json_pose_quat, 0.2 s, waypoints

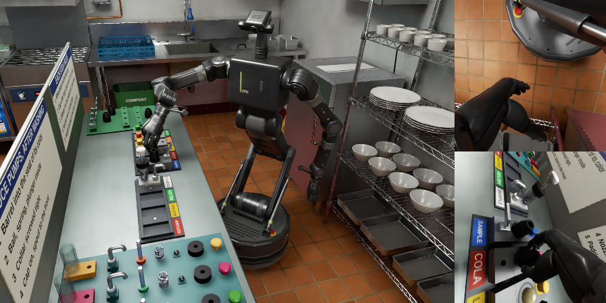R 579 -229 969, 3 -22 -98, 99 13 0, 33, tips 15 24 124, 24 72 125, 6 72 125, -10 43 56, -22 42 51. L -223 321 428, -73 0 -68, -68 0 73, 96, tips 15 12 123, 21 -106 124, 4 -106 125, -13 -107 122, -28 -104 102. Base. Camera 1556 710 1705, -75 -43 -50, -51 86 2
{"right": {"position": [0.579, -0.229, 0.969], "rotation": [0.082, 0.654, 0.748, -0.073], "gripper": 0.033, "thumb": [0.015, 0.024, 0.124], "index": [0.024, 0.072, 0.125], "middle": [0.006, 0.072, 0.125], "ring": [-0.010, 0.043, 0.056], "little": [-0.022, 0.042, 0.051]}, "left": {"position": [-0.223, 0.321, 0.428], "rotation": [0.281, 0.648, -0.649, -0.282], "gripper": 0.096, "thumb": [0.015, 0.012, 0.123], "index": [0.021, -0.106, 0.124], "middle": [0.004, -0.106, 0.125], "ring": [-0.013, -0.107, 0.122], "little": [-0.028, -0.104, 0.102]}, "base": [0.000, 0.000, 0.000]}

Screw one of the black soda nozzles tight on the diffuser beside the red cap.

{"right": {"position": [0.581, -0.230, 0.966], "rotation": [0.062, 0.817, 0.565, -0.098], "gripper": 0.018, "thumb": [0.018, 0.055, 0.113], "index": [0.021, 0.055, 0.121], "middle": [0.006, 0.056, 0.119], "little": [-0.021, 0.041, 0.052]}}
